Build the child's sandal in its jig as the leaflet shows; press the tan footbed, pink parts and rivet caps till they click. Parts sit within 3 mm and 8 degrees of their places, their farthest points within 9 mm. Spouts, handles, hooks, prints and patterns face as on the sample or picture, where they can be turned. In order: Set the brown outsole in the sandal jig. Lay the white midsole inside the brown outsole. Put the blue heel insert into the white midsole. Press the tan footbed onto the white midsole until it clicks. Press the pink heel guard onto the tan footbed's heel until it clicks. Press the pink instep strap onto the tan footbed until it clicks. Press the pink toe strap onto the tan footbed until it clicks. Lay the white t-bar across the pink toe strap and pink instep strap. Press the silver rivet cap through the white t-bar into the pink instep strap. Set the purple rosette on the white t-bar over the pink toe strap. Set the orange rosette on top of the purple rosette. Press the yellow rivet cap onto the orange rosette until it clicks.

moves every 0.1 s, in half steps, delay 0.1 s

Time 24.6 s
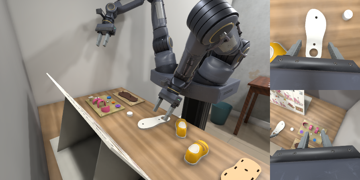C521 R444512448475583449410500544035e526433503 L531593391455587479457500590079e547493344

R434482501497522501500
R458490500497514501500 L502498501
R481494500
hold
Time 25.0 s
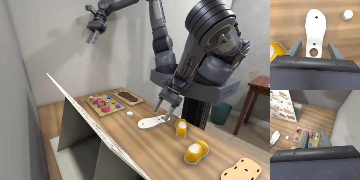C521 R433510448469582451416500554035e522433497 L531593391455587479457500590079e546493344

hold
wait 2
R504498499500502500500
hold
R504498499
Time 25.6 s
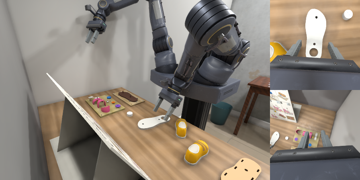C521 R433510448469582451416500554035e522433497 L531593391455587479457500590079e546492344

hold
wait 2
L504506499
L504514499
L504518499
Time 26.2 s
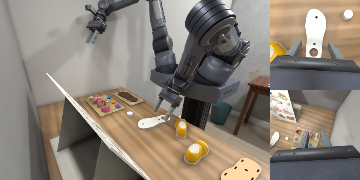C521 R434510448469582451416500554035e522433497 L531594391455587479457500590079e546494344

L503512499
L502504501
hold
hold
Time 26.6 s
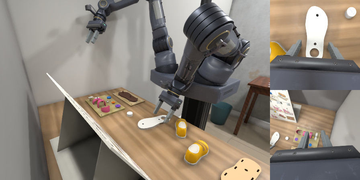C521 R434510448469582451416500554035e522433497 L531596390455587479457500590079e546496344

hold
L502502501501500496500
L502504501503500492500
L502510501504500489500
L502514501505500487500
